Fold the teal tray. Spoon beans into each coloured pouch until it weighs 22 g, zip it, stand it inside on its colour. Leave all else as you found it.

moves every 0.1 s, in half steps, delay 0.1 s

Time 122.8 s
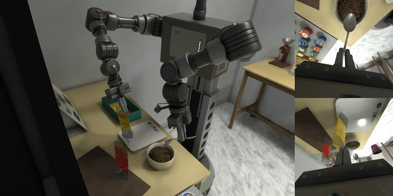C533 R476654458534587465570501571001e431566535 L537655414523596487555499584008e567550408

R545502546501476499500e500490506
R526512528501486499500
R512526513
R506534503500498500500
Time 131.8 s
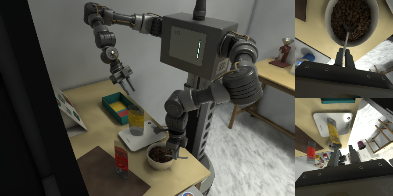C533 R480644485552580471563486577030e423564560 L532687417503600501549498587008e577583398

L503500497527500548500
L507496496527500548500
L510496496528500545500
L510492496526500544500
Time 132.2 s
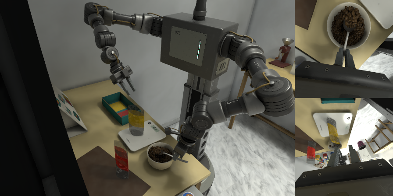C533 R480644485552580471563486577030e423564560 L532688417472594518550498587008e603590393

L512480492517500531500
L512468492
L506472497
hold
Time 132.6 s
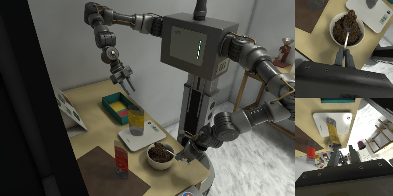C533 R481644485552580471563487577030e423564560 L534684416453584529550498587008e620593394

R499500501
hold
hold
hold
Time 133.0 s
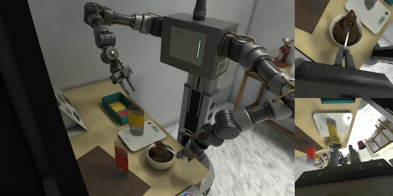C533 R480644485552580471563486577030e423564560 L535683416454584529550498587008e621592394

hold
L500500500
hold
L501500499
